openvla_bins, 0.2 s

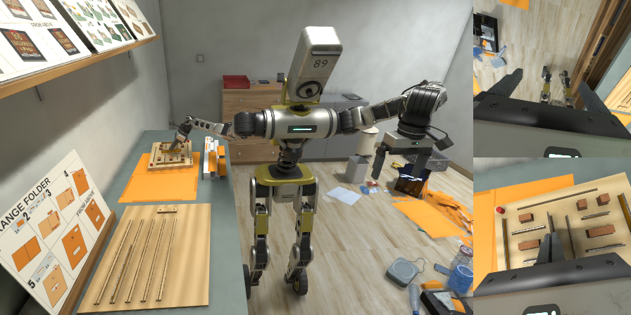R -396 -56 1546, -61 75 27, -19 -47 86, 3. L 448 46 719, -2 88 48, -100 3 -9, 110. Base. Camera 1603, 2 -88 -48

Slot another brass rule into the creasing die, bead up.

128 132 130 128 129 126 0 128 128 128 128 128 128 255 128 128 128
